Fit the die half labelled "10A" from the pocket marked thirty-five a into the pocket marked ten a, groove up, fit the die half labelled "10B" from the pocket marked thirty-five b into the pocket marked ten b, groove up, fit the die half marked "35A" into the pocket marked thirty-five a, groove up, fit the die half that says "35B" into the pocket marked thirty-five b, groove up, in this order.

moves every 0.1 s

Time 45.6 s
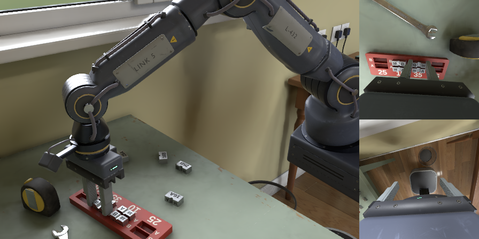C526 R568558535500600500584500554110e644490516 L461615384500600499421500562034e523515409

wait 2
L501500500500500500510
L501500500500500500509
hold
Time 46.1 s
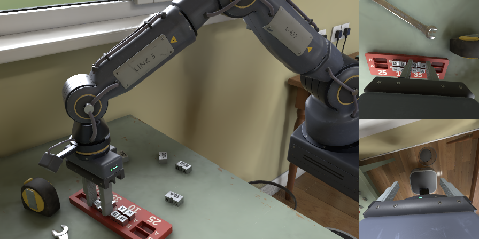C526 R568558536500600500584500554110e644490516 L461615384500600499421500562034e523515409

hold
hold
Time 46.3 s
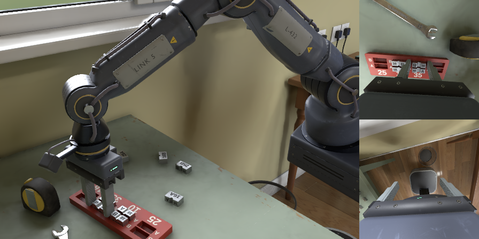C526 R568558536500600500584500554110e644491516 L461615384500600500421500562043e523515409

hold
L501495499
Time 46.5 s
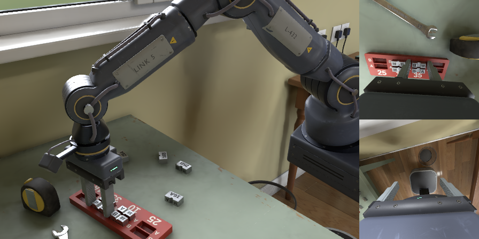C526 R568558536500600500584500554110e644491516 L461615384500600499421500562043e523515409

L501489499
L501479500500500500540
